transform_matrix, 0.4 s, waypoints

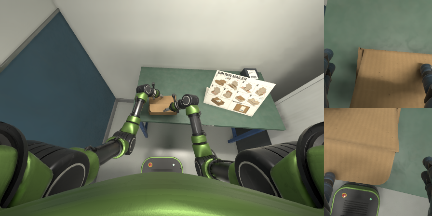R 512 -91 156, 39 1 -92, 27 -96 11, 126, tips 0 -75 145, 12 74 147, -12 74 147. L 647 70 111, 41 10 -91, 3 -99 -10, 126, tips 0 75 146, 12 -74 147, -12 -74 147. Base. Head 0 62. Camera 98 0 937, 47 0 -88, 0 -100 0
right matrix: 0.883 0.266 0.386 0.512 0.287 -0.958 0.005 -0.091 0.371 0.106 -0.922 0.156; gripper: 0.126; thumb: 0.000 -0.075 0.145; index: 0.012 0.074 0.147; middle: -0.012 0.074 0.147
left matrix: 0.912 0.030 0.408 0.647 -0.012 -0.995 0.102 0.070 0.409 -0.098 -0.907 0.111; gripper: 0.126; thumb: 0.000 0.075 0.146; index: 0.012 -0.074 0.147; middle: -0.012 -0.074 0.147
base: 0.000 0.000 0.000
head: 0.001 1.082

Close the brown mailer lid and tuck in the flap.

right matrix: 0.890 0.241 0.387 0.526 0.264 -0.964 -0.007 -0.091 0.372 0.108 -0.922 0.136
left matrix: 0.915 0.025 0.403 0.646 -0.018 -0.995 0.102 0.070 0.403 -0.101 -0.910 0.111; thumb: 0.000 0.074 0.146; index: 0.012 -0.073 0.147
base: 0.000 0.001 0.000
